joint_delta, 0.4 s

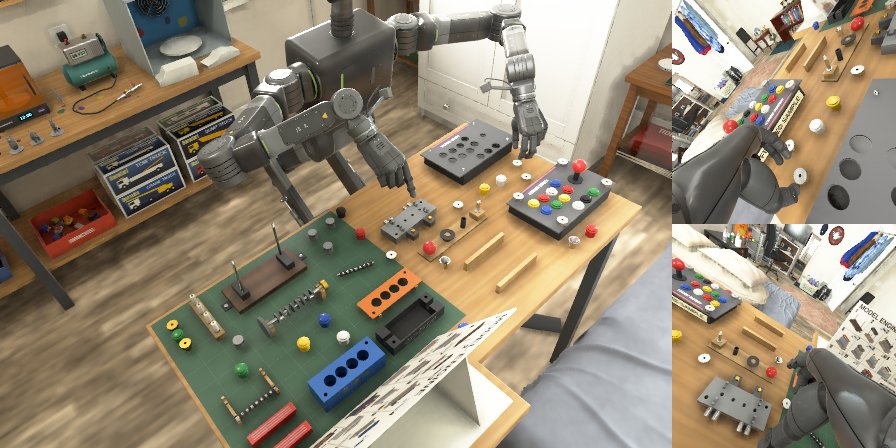R joints 99 62 -72 129 70 -83 69, 453 -195 968, 2 14 -99, 100 1 2, 72, tips 15 -12 123, 15 105 124, 6 44 74, -10 40 66, -21 39 59. L joints 89 65 -82 113 73 -57 23, 510 234 858, 0 0 -100, -87 49 0, 34, tips 15 -21 124, 23 -70 125, 6 -69 124, -10 -40 66, -21 -39 59. Torso joints 197. Base. Camera 1110 -813 1735, -59 39 -70, 63 77 -10

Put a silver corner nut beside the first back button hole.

R519630542499576480349499t500500500i500500500m500499500r500500500l500500500 L499501500500498501502504t499500500i500497500m500497501r500500501l500501501 B500500500
